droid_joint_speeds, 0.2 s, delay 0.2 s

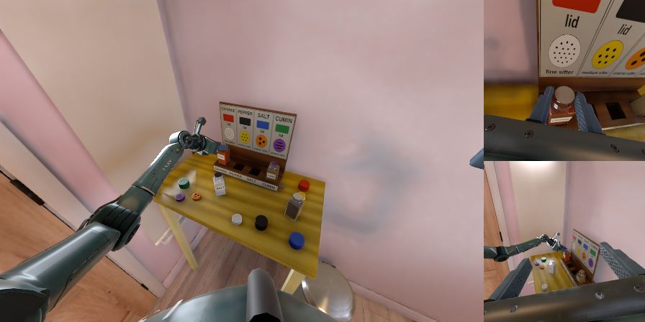R joints 29 39 48 142 -73 91 -7, 300 -256 1367, 67 74 -7, 72 -63 28, 110. L joints 49 18 -25 64 -123 50 -29, 719 158 1047, 70 -50 -52, -58 -81 0, 36. Torso joints 504. Base. Camera 115 8 1444, 78 8 -62, 10 -100 0

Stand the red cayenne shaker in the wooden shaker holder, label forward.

[0.00, 0.00, -0.01, 0.00, 0.00, 0.00, 0.00, 0.00, -0.03, -0.02, 0.00, -0.06, 0.03, -0.07, -0.08, 1.00, 0.000, 0.000, 0.000, 0.00]
